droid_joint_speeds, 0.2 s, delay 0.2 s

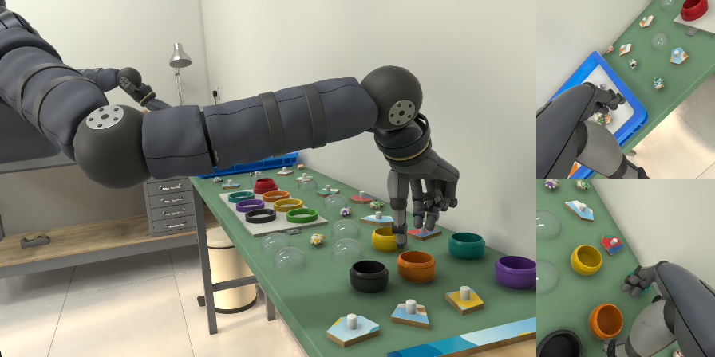R joints 27 63 -6 61 83 -70 -45, 530 -603 73, 0 0 -100, 94 34 0, 65, tips 16 7 124, 24 86 125, 6 87 125, -10 40 66, -21 39 59. L joints 68 82 -74 122 73 -52 19, 470 310 135, 0 0 -100, -91 42 0, 96, tips 15 12 123, 21 -106 124, 4 -106 125, -13 -107 122, -28 -104 102. Torso joints 665. Base. Camera 63 -1027 301, 47 85 -22, 86 -50 -8

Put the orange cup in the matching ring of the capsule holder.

[-0.05, -0.16, -0.02, -0.19, -0.04, 0.16, -0.19, 0.33, 0.000, 0.000, 0.000, 0.000, 0.000, 0.000, 0.000, 0.000, 0.000, 0.000, 0.000, 0.000, 0.000, 0.000, 0.000, 0.00, 0.00, 0.00, 0.00, 0.00, 0.00, 0.00, 0.00, 0.000, 0.000, 0.000, 0.000, 0.000, 0.000, 0.000, 0.000, 0.000, 0.000, 0.000, 0.000, 0.000, 0.000, 0.000, 0.000, 0.000, 0.000, 0.00]
